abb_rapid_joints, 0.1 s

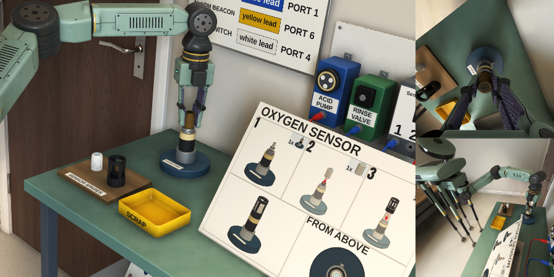R joints -38 112 94 72 68 93 -94, 826 0 136, 0 0 -100, 86 -50 0, 24. Torso joints 619. Base. Camera -187 -857 688, 72 56 -41, 65 -75 11
MoveAbsJ [-37.6,112.2,94.2,72.4,67.6,93.0,-94.3], vmax, fine, tool0;
g_MoveTo 24.0;
Set_torso [618.6];
Set_base [0.0,0.0,0.0];

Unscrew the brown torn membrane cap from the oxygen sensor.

MoveAbsJ [-37.5,113.2,95.5,72.3,66.2,92.3,-120.9], vmax, fine, tool0;
g_MoveTo 0.3;
